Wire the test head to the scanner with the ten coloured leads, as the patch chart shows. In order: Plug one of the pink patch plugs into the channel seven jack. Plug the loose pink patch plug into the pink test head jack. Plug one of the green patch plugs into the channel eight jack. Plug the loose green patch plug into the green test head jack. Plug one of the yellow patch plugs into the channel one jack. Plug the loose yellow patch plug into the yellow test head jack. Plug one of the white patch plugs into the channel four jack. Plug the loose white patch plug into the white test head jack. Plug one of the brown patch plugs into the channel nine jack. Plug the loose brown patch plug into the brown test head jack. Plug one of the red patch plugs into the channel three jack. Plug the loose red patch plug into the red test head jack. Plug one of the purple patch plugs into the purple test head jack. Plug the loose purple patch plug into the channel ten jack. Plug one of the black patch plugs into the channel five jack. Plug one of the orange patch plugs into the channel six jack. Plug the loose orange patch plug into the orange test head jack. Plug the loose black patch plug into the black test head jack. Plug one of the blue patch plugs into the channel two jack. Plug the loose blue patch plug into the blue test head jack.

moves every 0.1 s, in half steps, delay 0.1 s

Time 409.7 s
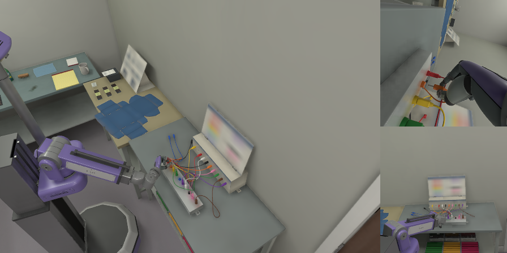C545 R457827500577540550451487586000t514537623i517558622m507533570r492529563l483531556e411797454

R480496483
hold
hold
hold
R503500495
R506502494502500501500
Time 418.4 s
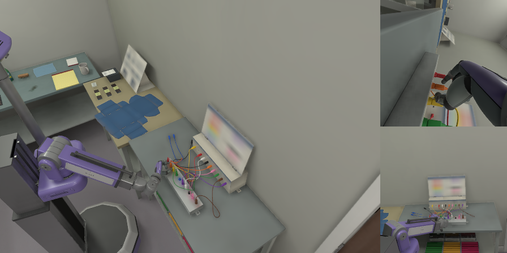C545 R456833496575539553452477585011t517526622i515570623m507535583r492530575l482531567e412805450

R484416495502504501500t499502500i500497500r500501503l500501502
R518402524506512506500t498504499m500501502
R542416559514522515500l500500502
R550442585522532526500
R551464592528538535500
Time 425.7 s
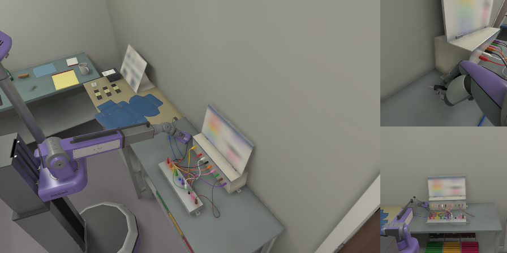C545 R490839561531582548583501444000t517538621i516560622m507532571r492529566l484531557e429790537

R497374485500496493500t500515494i502485495l501500501
R499376474497492485500t501518493i502482494
R501386459493484473500t501520491i503480493
R502400437487478462500t502523490i504478492
R503422416478476457500t502525488i504475490
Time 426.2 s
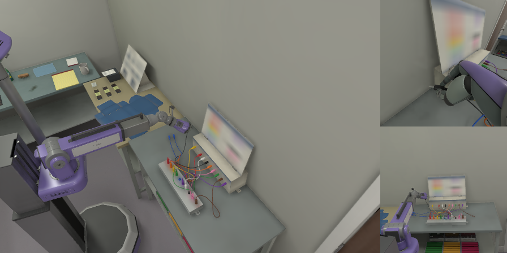C545 R490806557536580548586492450000t517538622i516560622m507533570r492529564l483531556e425767531

R503446403471476458500t503526487i505474489
R505466396466476459500i505473489
R505480392461474459500
R505492392457472459500
R504498394453472461500
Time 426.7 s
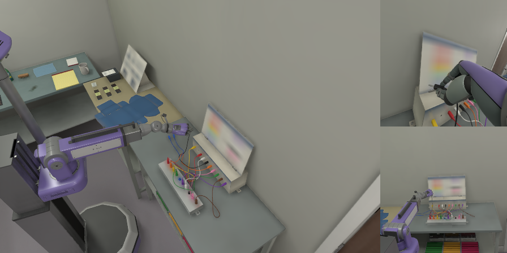C545 R491793536552576539585456472000t518538622i516559622m507533570r493529564l483531556e418767508

R505500396451472465500
R506500397448472465500
R506498397448472465500
R505500399447472467500
R504500401446472469500
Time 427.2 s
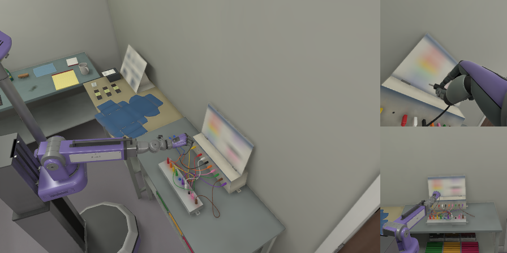C545 R493792507570569521565427523000t519538622i516559622m507533570r493528564l483531556e417774482

R503500403447470472500
R502500402447468472500
R496502399446468473500t500526487
R492502398448468474500
R486500397450468478500
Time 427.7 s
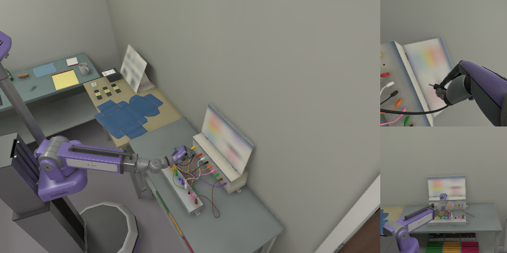C545 R494792484581557512537434566000t519538622i516559622m507533570r493528564l483531556e421775456

R478500395451468481500
R463502396452468484500
R449506401452468486500
R445524415458466492500
R454554432465464501500
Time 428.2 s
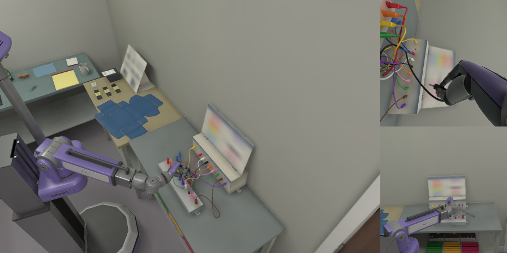C545 R487793456587547514501470596000t519538622i516559622m507533570r493529564l483531556e421771429

R473586454474464508500
R494606478481464512500
R508608498490472513500
R515596506495484509500
R511572509498494503500
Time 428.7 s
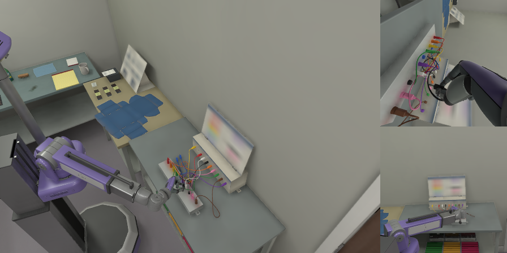C545 R480812446580553527474490596000t519538622i516559622m507533570r493528564l483531556e428782415

R506550506
R502526504
R501510503t499520491i503481493
Rt498513495i502488497m500500499
hold
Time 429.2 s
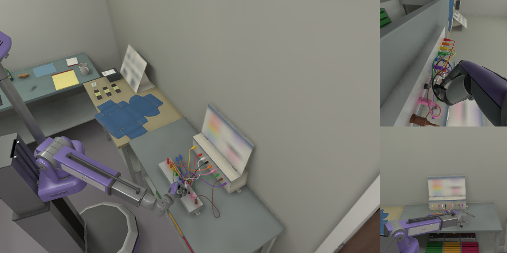C545 R483826448578555530470490595000t519538622i516559622m507533570r493528564l483531556e432791416

hold
Rt499514495i502487496
hold
hold
hold
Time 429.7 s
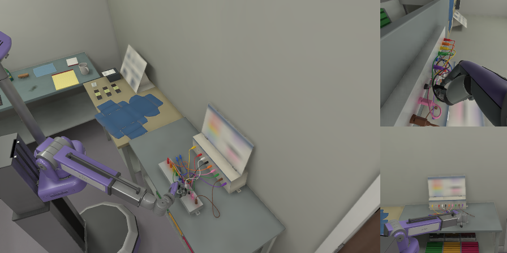C545 R483826448578555530470490595000t518537622i516559622m507532570r493528564l483531556e432791416

hold
R502500504
R506504506498500499500
R511506509497500498500
R516508512497500498500
R522506513498500496500
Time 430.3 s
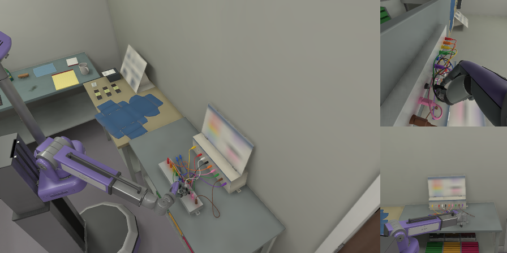C545 R484827449578555529470492595000t518538622i516560622m507532570r493528564l483531556e433792417

R526504515498500496500
R527504513
R525504512
R524504514
R524502514t500517493i503483495l500500501
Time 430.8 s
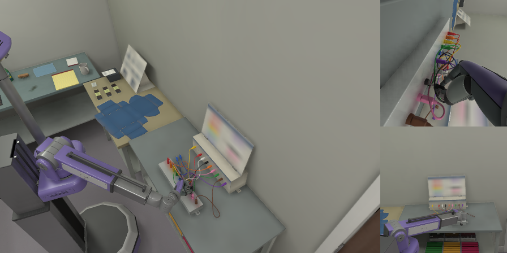C545 R491829452579554528470494595000t517538622i516560622m507532570r493528564l483531556e439793420

R513498510t500519492i503481494
R497492501t499514494i502486496
R482490494
R477488489
R473490487
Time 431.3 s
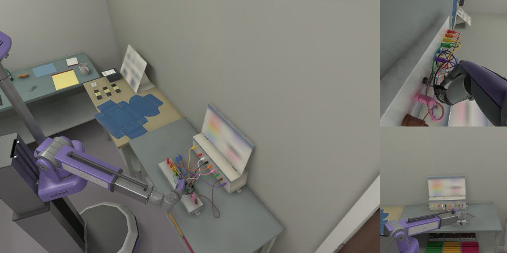C545 R492828453579554528470494595000t517537623i516559622m507532570r492528564l483531557e440793421

R474490489
R479492492
R487494495
hold
R498498499
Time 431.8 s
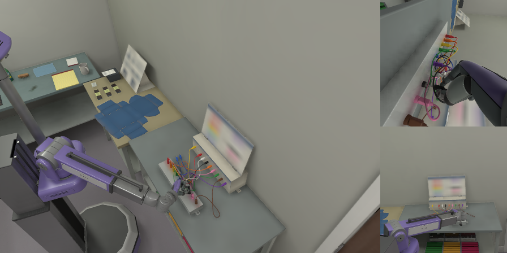C545 R487826451579554528470494595000t517537623i516559622m507532570r492528564l483531557e435791419

R498498499
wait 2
R500502500501500498500
R500506500506500494500
R500508500507500495500
R498508499
R500510500501500498500
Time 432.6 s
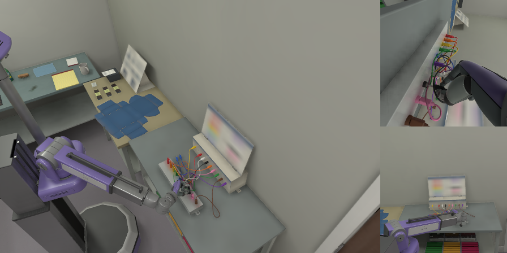C545 R487827451580551530470492595000t517537623i516559622m507532570r492528564l483531557e435793418

R500510500
R499510502
R497508501
R498508499
R500510500t501518493i503484495
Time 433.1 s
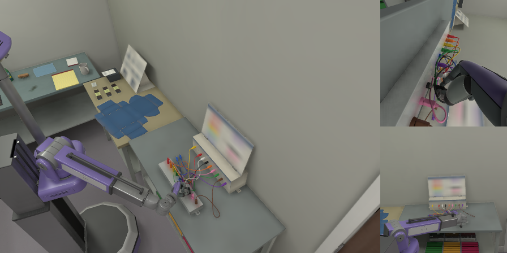C545 R487830451581551530470491595000t516537622i516559622m507532570r492528564l483531557e434796418

R500498500t502521491i503481493
Rt502522491i503480493
hold
hold
hold
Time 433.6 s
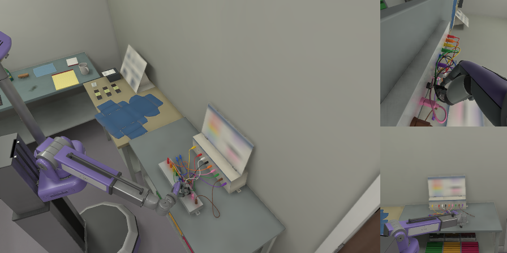C545 R487830451581551530470491595000t516538622i516559622m507532570r492528564l483531557e434796418

hold
R500502500503500502500t503525487i505475490m500500501
R501506498506500501500t505536479i507464482r499501499
R502508497510500503500t506540474i509459477
R502512497511500504500
R504514498513500505500r500500499
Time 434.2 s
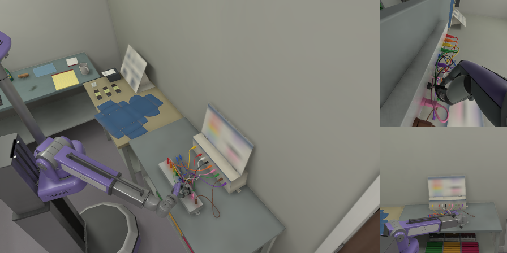C545 R487830451580550532470488595000t515539622i516559622m507532570r492529564l483531557e435798417

R504516498513500505500
R505514496516500505500
R505516496516500505500
R505516496513500505500
R505518499510500506500
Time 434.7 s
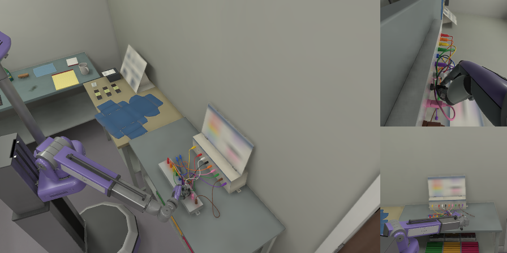C545 R487833450578549539471473592000t512541621i516561622m507533570r492529564l483531557e437803414

R505518499507500504500
R505518499505500503500
R507516500503500502500
R507516500
hold
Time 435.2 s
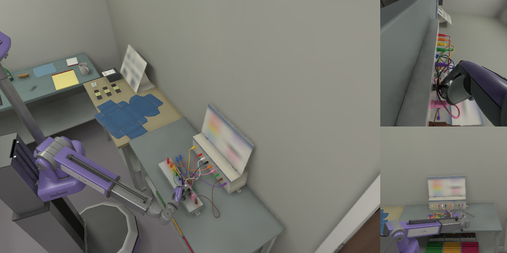C545 R487834450577548542471467590000t508545619i516563622m507533570r492529564l483531557e438807412

hold
Rt513532479i510454476
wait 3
R509516501
R511516502
R511518502496500500500
hold
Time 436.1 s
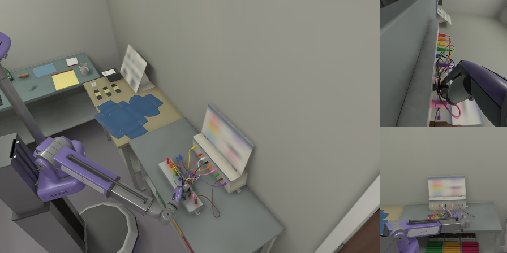C545 R488834450577548543471466590000t508546618i515564622m507533570r492529564l483531557e438808412

R508520502
hold
hold
R509516501
hold
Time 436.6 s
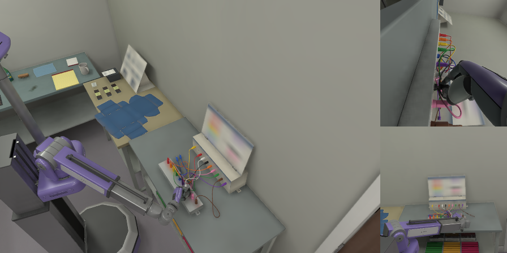C545 R488835450577548542471467590000t506547618i516564622m507533570r492529564l483531557e438808412

hold
hold
hold
R511512502500502500500
R512512503502502501500
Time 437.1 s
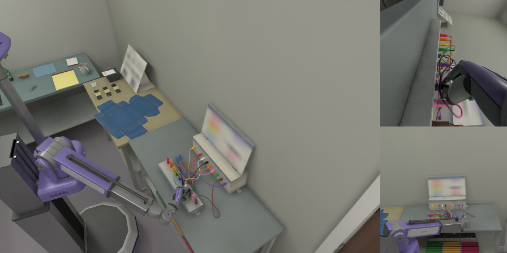C545 R488836450577548542471467590000t506546618i516564622m507533570r492529564l483531557e438808412

R513514501503500502500
R513516501503500502500
hold
R512514503501502503500
hold
